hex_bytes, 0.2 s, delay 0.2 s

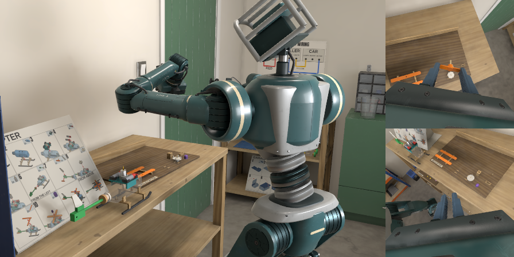R 119 360 1630, -66 71 -26, -37 -1 93, 12. L -105 318 1676, -25 87 43, 85 -2 53, 47. Base. Camera 1423, 0 24 97, 100 -2 0

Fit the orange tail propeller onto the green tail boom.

800800800800800800E3080080080080080080097C7E987791B
